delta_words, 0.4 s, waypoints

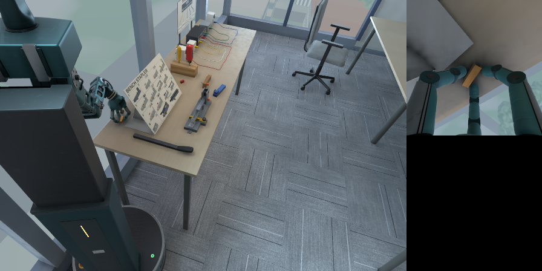R -417 1006 1068, 0 100 0, -100 0 -2, 33, tips 0 -25 152, 22 12 153, -21 12 152. Base. Camera 1024, 5 72 69, 100 -7 0

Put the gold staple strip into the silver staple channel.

R away 1 tipaway 0 close 9t500504500i495497500m504498500
